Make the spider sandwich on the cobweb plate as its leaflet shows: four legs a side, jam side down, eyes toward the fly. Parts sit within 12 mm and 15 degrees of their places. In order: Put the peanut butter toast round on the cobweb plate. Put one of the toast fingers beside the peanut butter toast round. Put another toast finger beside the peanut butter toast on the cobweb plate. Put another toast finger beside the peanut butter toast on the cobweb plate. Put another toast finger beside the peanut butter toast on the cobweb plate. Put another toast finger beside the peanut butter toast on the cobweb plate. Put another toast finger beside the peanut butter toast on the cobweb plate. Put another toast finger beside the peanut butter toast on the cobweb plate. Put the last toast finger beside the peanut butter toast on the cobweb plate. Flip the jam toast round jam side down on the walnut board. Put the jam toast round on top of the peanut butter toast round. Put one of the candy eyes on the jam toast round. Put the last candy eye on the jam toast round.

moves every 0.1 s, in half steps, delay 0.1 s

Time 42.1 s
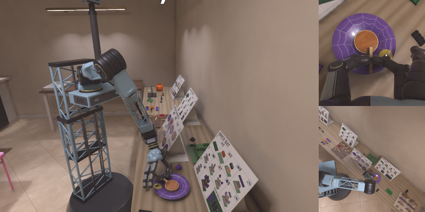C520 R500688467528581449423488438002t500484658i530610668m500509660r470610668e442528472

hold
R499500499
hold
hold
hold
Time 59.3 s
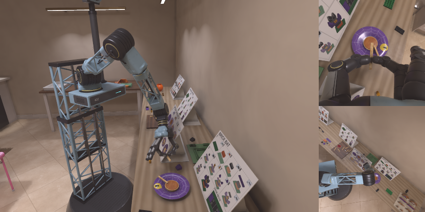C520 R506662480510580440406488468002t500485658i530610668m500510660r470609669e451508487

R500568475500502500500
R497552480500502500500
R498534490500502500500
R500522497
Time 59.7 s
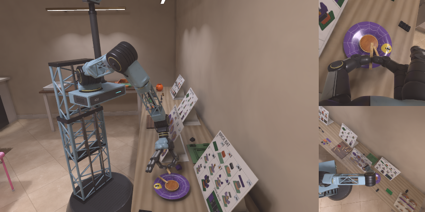C520 R506677474508580440405487471002t500485658i530610668m500510660r470609669e454521483

hold
hold
hold
hold
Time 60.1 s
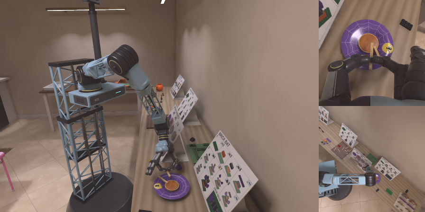C520 R506680474507580440405487471002t500485658i530610668m500510660r470609669e455524483

R500506500
R500512500500498500500
R497520500500496500500
R497526500
R497530500500496500500
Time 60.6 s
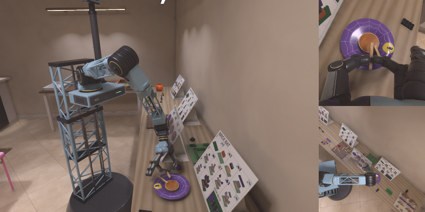C520 R505682474508580440406487470002t500485658i530610668m500510660r470609669e455527482

R500528500
R500522500
R499516501
R500510500
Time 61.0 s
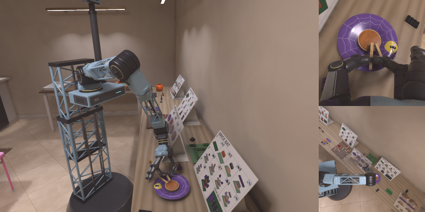C520 R505687474509580440406487468002t500485658i530610668m500510660r470609669e456530482

R500506500
hold
hold
hold
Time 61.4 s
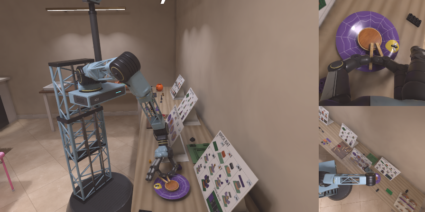C520 R505689474509580440406487468002t500485658i530610668m500510660r470609669e457531482

Rt500501500m500498499
Rt500500499m500499500
Rt500499500m500501500
hold
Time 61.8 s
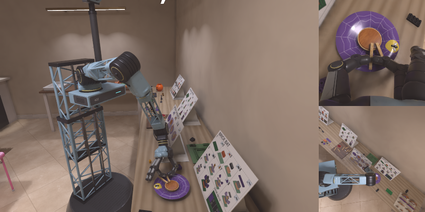C520 R505689474509580440406487468002t500485658i530610668m500510660r470609669e457531482

Rt500498500m500502500
Rt500497500i500503498m500504500r500504498
Rt500498500i500509494m500505500r500509494
Ri500511492r500510492
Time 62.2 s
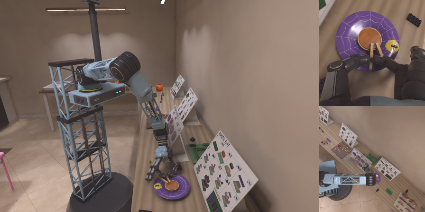C520 R505689474509580440406487468007t500482658i530612667m500513660r470613667e457531482

Ri500509492m500502500r500506495
Ri500506495r500508493
R500498500i500505496r500509492
R500492500r500505496
